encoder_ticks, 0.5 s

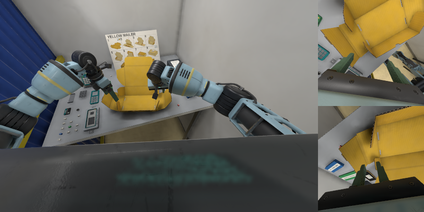R joints 75 9 -74 78 44 -91 63, 552 -33 974, 37 -9 -92, 3 100 -9, 30. L joints 70 39 -58 84 -103 97 -4, 506 245 999, -4 -18 -98, -67 -72 16, 96. Torso joints 519. Base. Camera 83 -4 1436, 61 -3 -79, -5 -100 0
2902,2155,1204,2931,2551,1011,2766,30,2848,2493,1392,3007,880,3156,2004,96,519,0,0,2048

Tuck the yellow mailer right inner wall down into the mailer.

2864,2335,1232,3034,2562,1085,2705,17,2905,2378,1369,2703,897,3101,1453,110,519,0,0,2048
